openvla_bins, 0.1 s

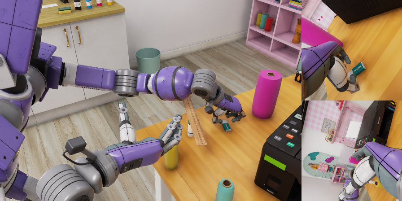R -2 28 577, 15 -69 71, 97 25 4, 96, tips 15 -12 123, 21 106 124, 4 106 125, -13 107 122. L 272 80 1012, 1 68 73, -99 10 -7, 20, tips 17 -23 106, 17 -71 108, 6 -44 74, -10 -40 66. Camera 674, -4 -82 -58

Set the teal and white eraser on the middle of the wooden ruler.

128 128 128 128 128 128 255 128 128 128 128 128 128 128 128 128 128 128 128 128 131 130 128 128 128 48 128 128 128 128 128 128 128 128 128 128 128 128
